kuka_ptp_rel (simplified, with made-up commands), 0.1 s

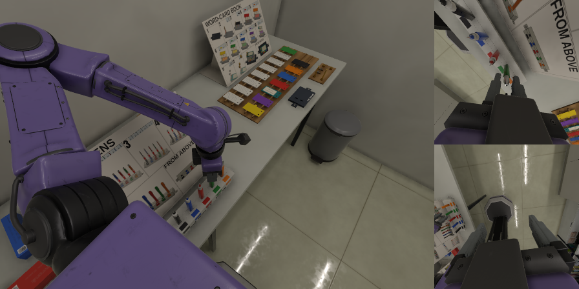R joints 170 39 42 112 -1 -107 80, 380 -188 416, 0 0 -100, 0 -100 0, 94. L joints 137 64 33 141 -66 -79 -138, 335 228 128, 0 0 -100, 74 68 0, 26. Torso joints 765. Base. Head 36 54. Camera 109 43 671, 48 35 -81, 59 -81 0

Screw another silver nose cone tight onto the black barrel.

L: PTP_REL {A1 2.02, A2 0.13, A3 0.38, A4 0.03, A5 2.75, A6 -1.44, A7 0.30}
